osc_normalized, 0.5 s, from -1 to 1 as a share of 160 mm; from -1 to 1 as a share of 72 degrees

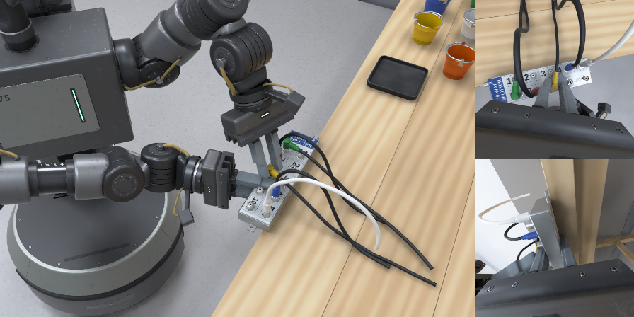R 493 395 811, 51 86 0, 0 0 -100, 22. L 473 398 855, 39 14 -91, 35 -94 1, 19. Camera 966 197 1497, -62 18 -76, 28 96 0

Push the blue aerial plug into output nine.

[0.000, 0.001, -0.018, -0.006, 0.006, 0.000, 0.99, 0.160, -0.065, 0.128, 0.000, -0.001, -0.021, 0.65]
